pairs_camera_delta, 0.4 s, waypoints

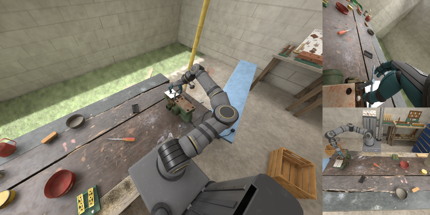R 104 -111 783, 0 62 79, -97 -19 14, 52, tips 13 7 105, 20 72 105, 6 72 105. Base. Head -38 52. Camera 1560, 0 -62 -78

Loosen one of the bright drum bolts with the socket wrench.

position x=+2 y=-1 z=-1 rotation rx=-0.6 ry=+15.1 rz=+19.1 grip=-1 thumb thumb_x=+0 thumb_y=+0 thumb_z=+0 index index_x=+0 index_y=+0 index_z=+0 middle middle_x=+0 middle_y=-1 middle_z=+0 | base forward=+0 left=+0 turn_left=+0.0 | head pan=+0.9 tilt=+0.0
